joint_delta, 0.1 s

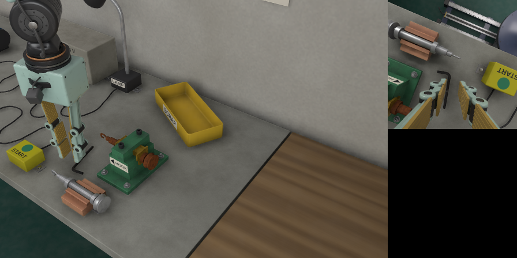R joints -45 44 122 0 14 -60, 487 451 845, 0 0 -100, -97 -25 0, 30. Torso joints 164. Camera 1135 34 1482, -45 64 -62, 82 58 1

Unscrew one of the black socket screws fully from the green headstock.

R500467500501533499492
